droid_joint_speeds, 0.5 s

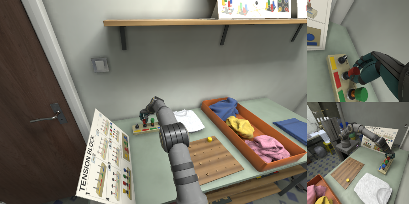R joints 1 51 -7 58 36 44 -52, 672 18 892, -1 0 -100, 88 48 -1, 20, tips 12 22 105, 20 55 105, 5 55 105. Torso joints 491. Base. Camera 25 134 1482, 80 -22 -56, -27 -96 0

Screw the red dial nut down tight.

[-0.98, 0.39, -1.32, -0.11, -0.40, 0.24, 2.59, 0.93, 0.000, 0.000, 0.000, 0.000, 0.000, 0.000, 0.000, 0.000, 0.000, 0.000, 0.000, 0.000, 0.000]
